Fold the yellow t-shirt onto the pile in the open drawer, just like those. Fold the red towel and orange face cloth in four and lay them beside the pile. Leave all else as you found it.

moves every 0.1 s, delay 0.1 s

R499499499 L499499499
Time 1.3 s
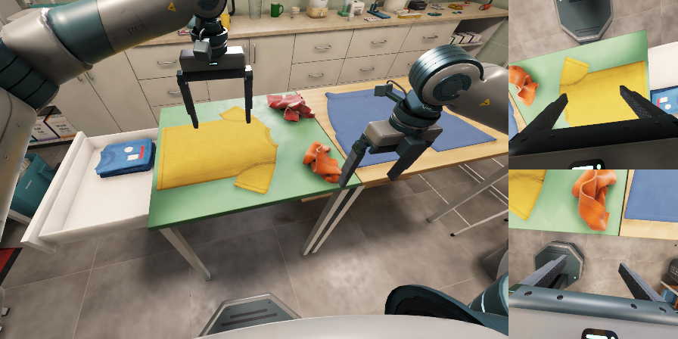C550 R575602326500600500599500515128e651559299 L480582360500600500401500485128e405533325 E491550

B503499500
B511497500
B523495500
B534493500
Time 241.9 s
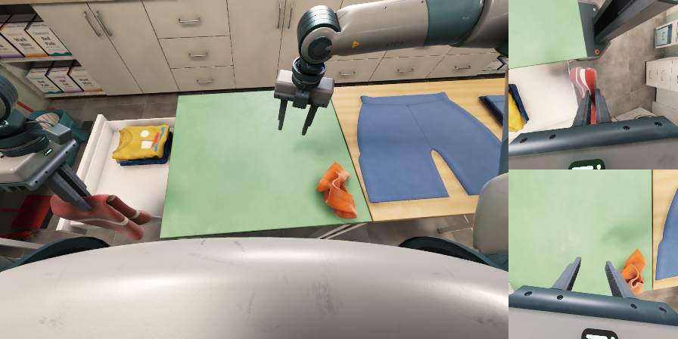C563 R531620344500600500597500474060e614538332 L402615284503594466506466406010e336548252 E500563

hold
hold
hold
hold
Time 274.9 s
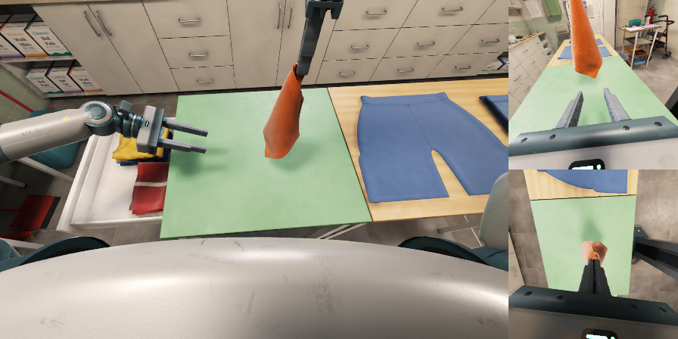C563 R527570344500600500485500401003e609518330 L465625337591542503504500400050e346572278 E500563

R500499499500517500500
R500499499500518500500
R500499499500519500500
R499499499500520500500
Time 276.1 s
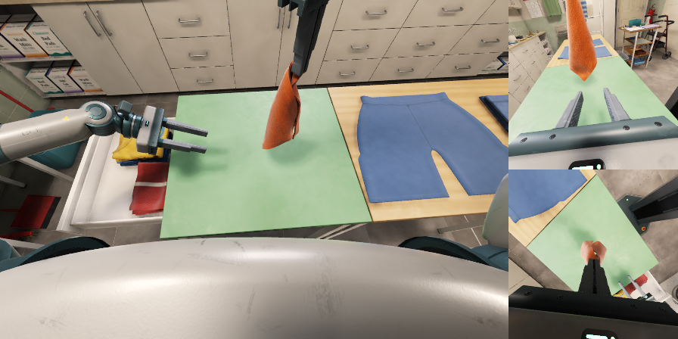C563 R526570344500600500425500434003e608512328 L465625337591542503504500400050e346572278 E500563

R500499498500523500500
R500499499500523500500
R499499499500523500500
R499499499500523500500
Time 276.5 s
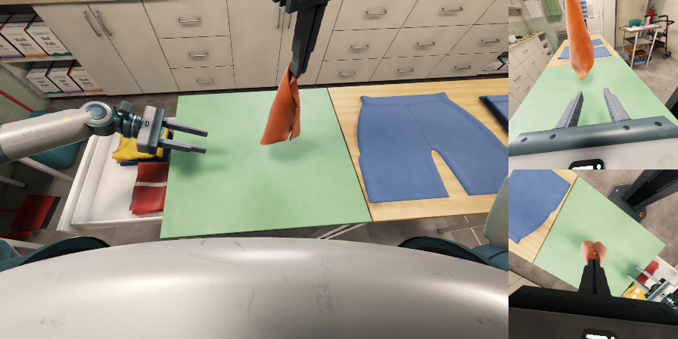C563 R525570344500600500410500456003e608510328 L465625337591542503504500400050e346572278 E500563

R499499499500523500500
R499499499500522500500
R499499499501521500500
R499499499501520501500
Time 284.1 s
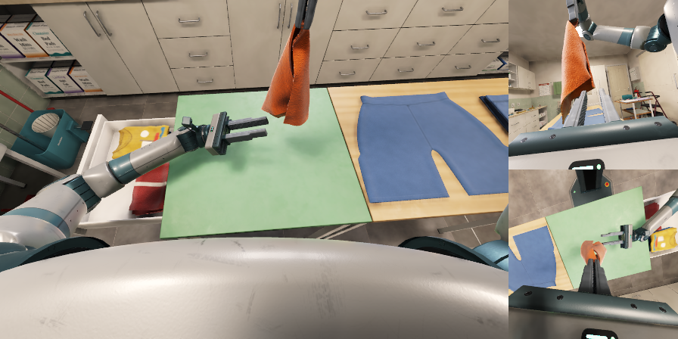C563 R523547344500600500406500534003e604493321 L511607338592463490489501401030e385621290 E500563

hold
hold
hold
hold
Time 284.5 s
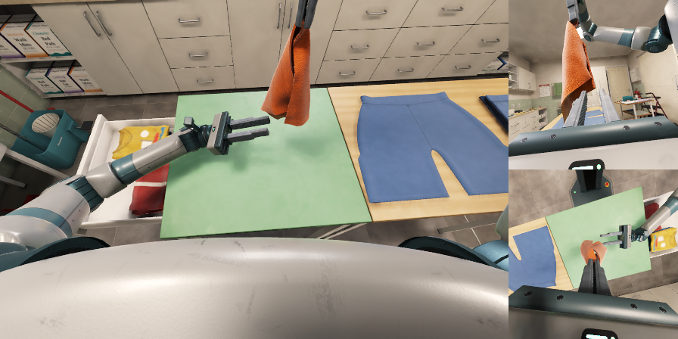C563 R523547344500600499406500534003e604493321 L512607338592463490489500401030e385621290 E500563

R500499498
hold
hold
hold
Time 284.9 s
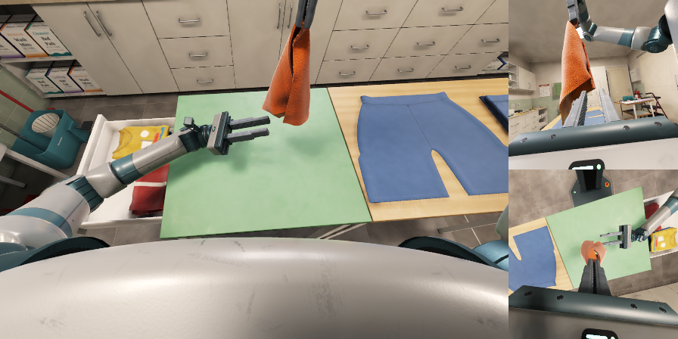C563 R523547344500600499406500534003e604493321 L512607338592463490489500401030e385621290 E500563

L504498498
L508497498
L513494497
L516493497
L519491496
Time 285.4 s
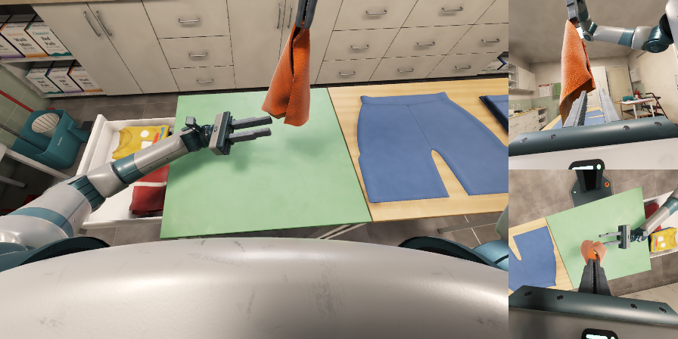C563 R523547344500600499406500534003e604493321 L514606338592463490489500401030e387622292 E500563

L521491496
L522490496
L522490496
L521491496e512500511
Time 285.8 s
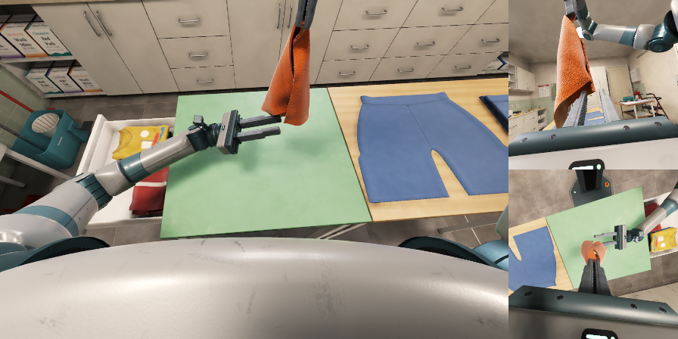C563 R523547344500600499406500534003e604493321 L521603337592463490489500401030e391623294 E500563

L520491496
L517493496
L513494497
L508496497
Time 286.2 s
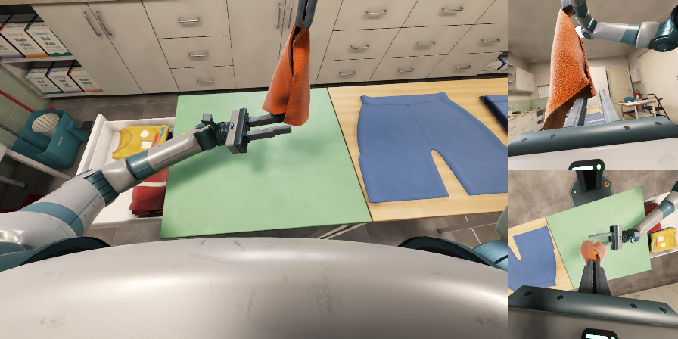C563 R523547344500600499406500534003e604493321 L527601336592463490489500401030e394623297 E500563

L504497498
hold
hold
hold
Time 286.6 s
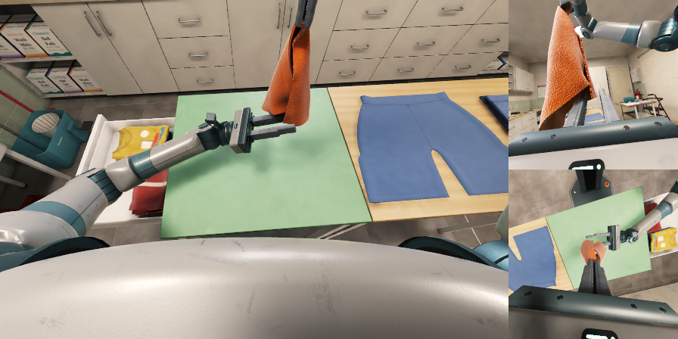C563 R523547344500600499406500534003e604493321 L529600336592463490489500401030e395623297 E500563

hold
hold
hold
L500500499500500500494
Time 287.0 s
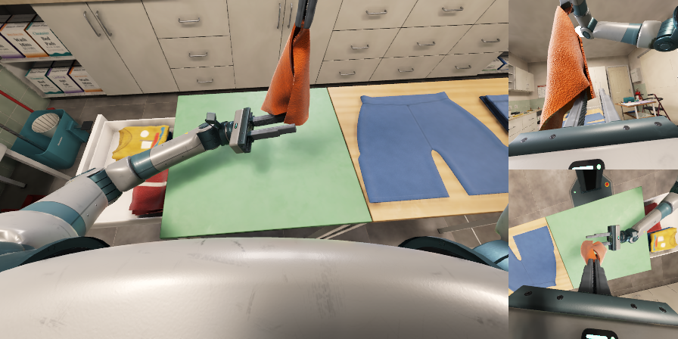C563 R523547344500600499406500534003e604493321 L529600336592463490489500401030e395623297 E500563

hold
L500499499500500500494
L500499499
L500499499500500500494
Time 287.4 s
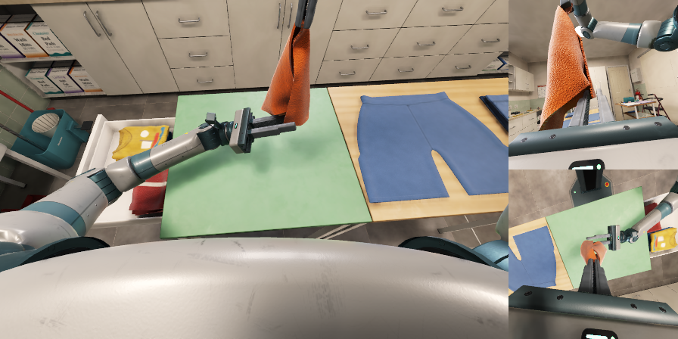C563 R523547344500600499406500534003e604493321 L529600336592463490489500401018e395623297 E500563

hold
L500499499500500500496
hold
L500499499500500500497
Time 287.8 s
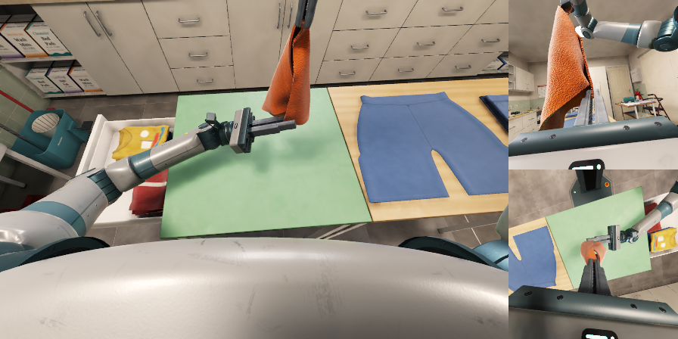C563 R523547344500600499406500534003e604493321 L529600336592463490489500401006e395623297 E500563

hold
hold
hold
hold
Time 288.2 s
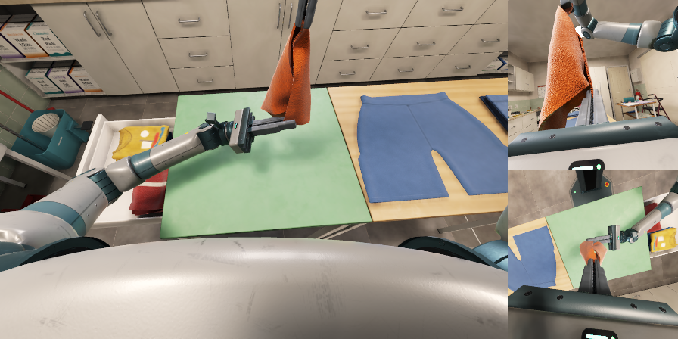C563 R523547344500600499406500534003e604493321 L529600336592463490489500401003e395623297 E500563

L500499499501500500504
hold
hold
hold
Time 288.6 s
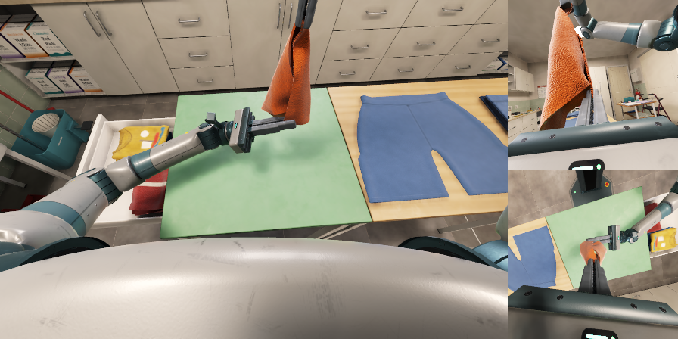C563 R523547344500600499406500534003e604493321 L529600336592463490489501401003e395623297 E500563

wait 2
R499500498501503501500 L496500498500500502500
R498501497501505503500 L491501497500499505500
R498502497501506504500 L486501496500499507500
R497502496500507505500 L483501495500499508500
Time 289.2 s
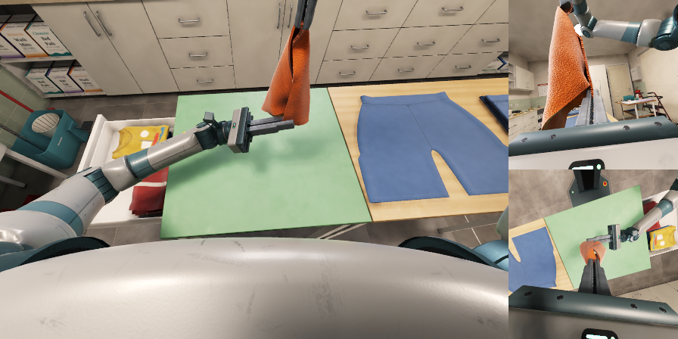C563 R523548344498600500407498538003e605493320 L527600335594466490490501401003e391621297 E500563

R497503496499507506500 L480502495500500509500
R497504496499508507500 L478502495500500509500
R497505496499509507500 L476502496500499510500
R497505496498510507500 L475501495500499511500
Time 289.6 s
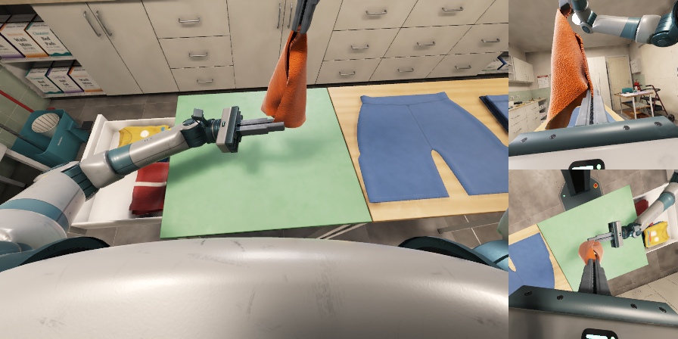C563 R522549343491600500411492546003e609495320 L520601334597476491491499400003e381613297 E500563

R496505495498511508500 L473500495501499512500
R495506494498511508500 L472501494500499513500
R495507494498512509500e515508495 L470501494500499514500e465453501
R495508494497512509500 L469500494500499515500
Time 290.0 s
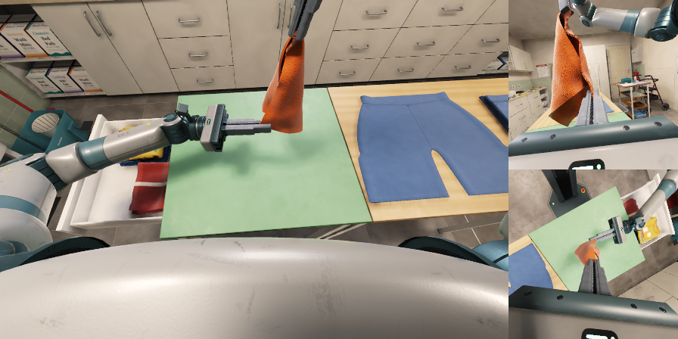C563 R520551342482598499419485557003e613498318 L511602333599490493492498400003e370601296 E500563

R495509494496513510500 L467500494501499515500
R495510494496513510500 L466500494501499516500
R494511493495513511500 L466500494500499516500
R493511493495514511500 L465499494500499517500
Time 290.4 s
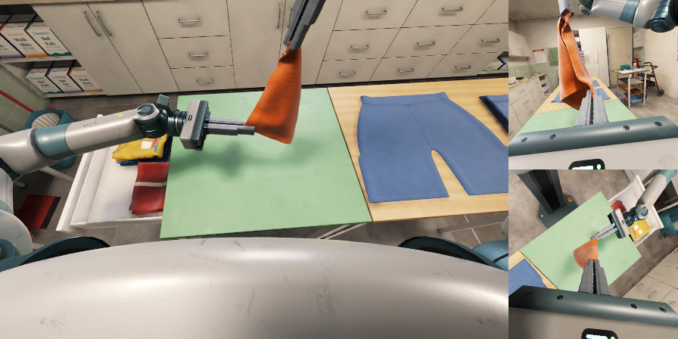C563 R518555340471596498430480569003e619501317 L499602331600508494494498400003e359583295 E500563

R493512492494514511500 L464498494500499517500
R493513492494514511500 L464498494501499518500
R492514492493514511500 L464497494500498518500e481443489
R491515492493514511500 L464497494500498518500
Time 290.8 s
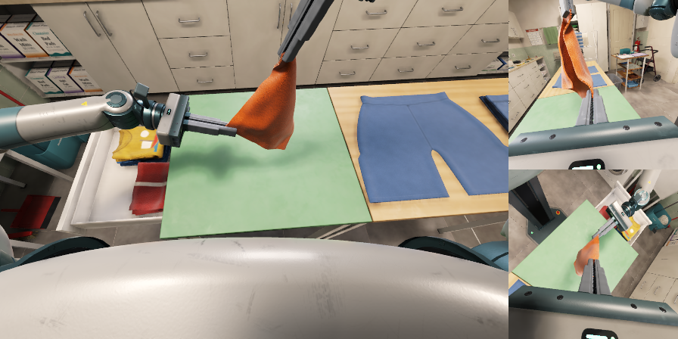C563 R516559338459591498445477580003e624507315 L487602329596527496496497400003e351565291 E500563

R491516492492514511500 L465495494500498518500
R491517492492513511500 L465495494500499519500
R490517492491513512500 L466494494500499519500
R489517492491513512500 L467494494500499518500
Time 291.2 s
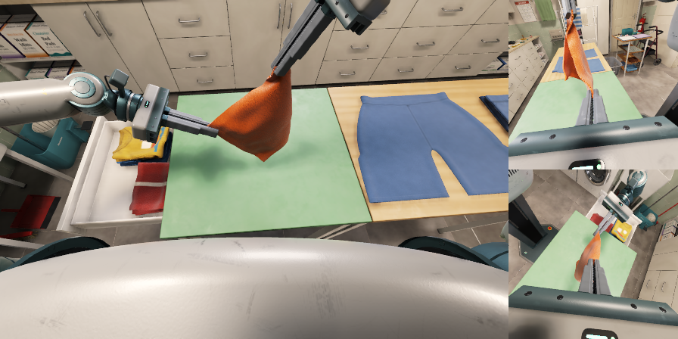C563 R512565336447585497461479590003e629513314 L476600328589546498499497400003e346550286 E500563

R489517492491513511500 L468494495500499518500
R489518492491512510500 L469493495500499518500
R488518492490511510500 L470493496501498517500
R488518492490511510500 L471493496501498517500e496479489
